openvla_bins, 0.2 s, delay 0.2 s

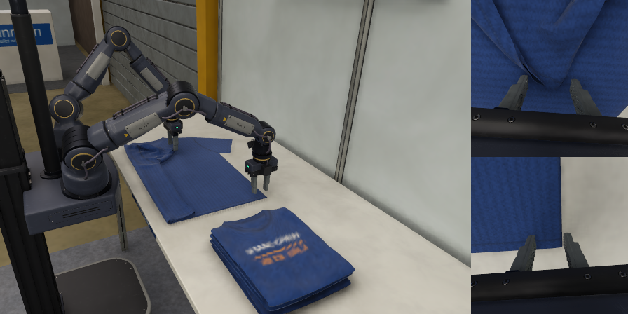R 90 117 1357, -3 90 44, 88 -19 44, 40. L -287 -56 1680, -3 90 44, -48 -40 78, 61. Base. Camera 733, 3 -90 -44

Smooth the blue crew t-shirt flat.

128 128 128 128 128 128 92 128 131 130 128 128 128 140 128 128 128
